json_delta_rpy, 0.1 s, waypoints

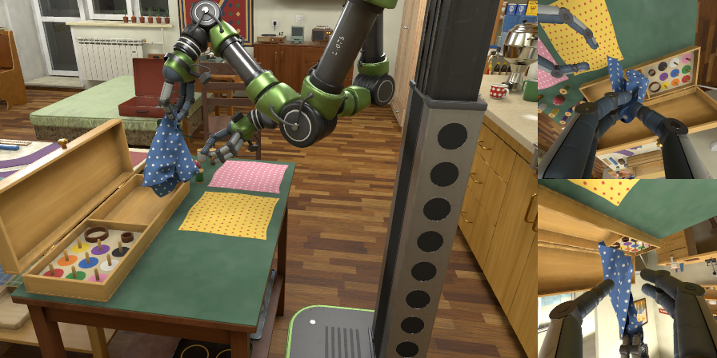R 463 31 974, 65 60 -47, -68 73 0, 36, tips 0 -26 145, 12 26 146, -12 27 146. L 531 92 1095, 21 0 -98, 42 90 9, 0, tips 0 7 144, 12 -3 146, -12 -4 146. Base. Camera 178 1027 1371, 11 -90 -42, -99 -13 1

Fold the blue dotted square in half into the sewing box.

{"right": {"position": {"x": 11.2, "y": 8.1, "z": 0.3}, "rotation": {"roll": -0.1, "pitch": -0.2, "yaw": 1.9}, "grip": 0.25, "thumb": {"thumb_x": 0.0, "thumb_y": 2.0, "thumb_z": -0.1}, "index": {"index_x": 0.0, "index_y": -1.9, "index_z": -0.1}, "middle": {"middle_x": 0.0, "middle_y": -2.0, "middle_z": -0.1}}, "left": {"position": {"x": 0.0, "y": 0.2, "z": -0.3}, "thumb": {"thumb_x": 0.0, "thumb_y": -28.8, "thumb_z": -18.7}, "index": {"index_x": 0.0, "index_y": 22.9, "index_z": -13.2}, "middle": {"middle_x": 0.0, "middle_y": 24.4, "middle_z": -14.4}}, "base": {"forward": 0.0, "left": 0.5, "turn_left": 0.0}}
